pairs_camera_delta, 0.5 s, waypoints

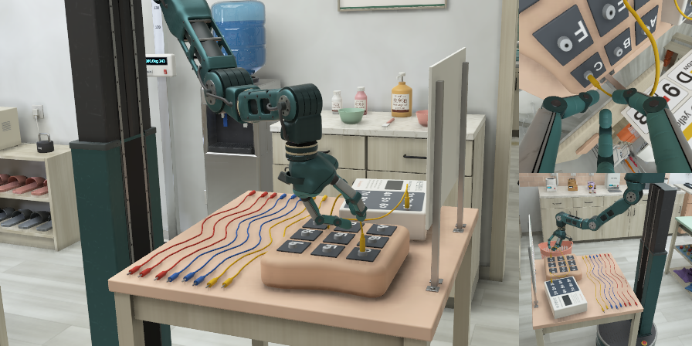R 176 80 1302, 67 68 30, 72 -69 -6, 22, tips 0 -19 153, 17 10 153, -17 10 152. Base. Camera 552, -4 -97 -24

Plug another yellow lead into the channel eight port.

position x=+57 y=-72 z=+80 rotation rx=+20.3 ry=+24.8 rz=-6.9 grip=-1 thumb thumb_x=+0 thumb_y=+0 thumb_z=+0 index index_x=+0 index_y=-1 index_z=+0 middle middle_x=-1 middle_y=+0 middle_z=+0
